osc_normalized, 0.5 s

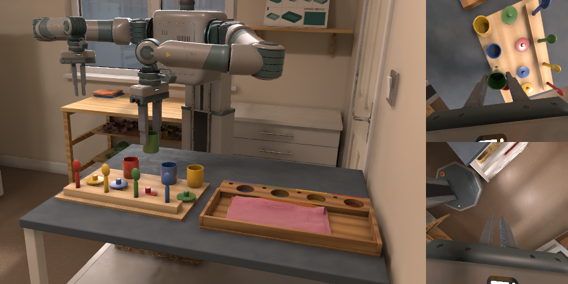R 416 -265 189, 1 0 -100, 87 -49 0, 16. L 587 267 140, 1 -1 -100, 100 8 1, 49. Base. Camera 1456 1061 505, -80 -52 -30, -55 83 3

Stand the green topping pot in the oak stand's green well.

[0.000, 0.002, 0.001, 0.000, 0.000, 0.000, 0.74, -0.198, 0.632, 0.003, -0.013, 0.004, 0.120, 0.28, 0.000, 0.000, 0.000]
